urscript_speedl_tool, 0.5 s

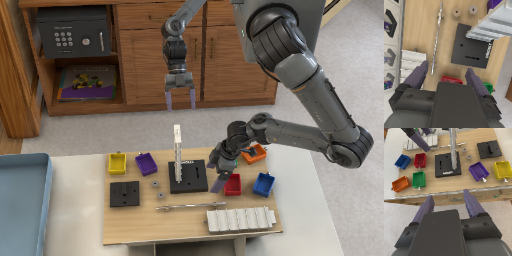R -21 1293 1359, 11 71 -70, -99 0 -16, 74. L 87 1343 1082, -34 94 -3, -9 0 100, 94. Base. Camera 1449, 1 72 70, 100 -1 0

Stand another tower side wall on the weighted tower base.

speedl(in_tool([0.000, 0.000, 0.000, 0.00, 0.00, 0.00]), a=5) # right
rq_move(54) # right
speedl(in_tool([-0.090, -0.110, -0.020, 0.01, -0.74, 0.00]), a=5) # left
rq_move(1) # left
set_base([0.000, 0.000, 0.000])
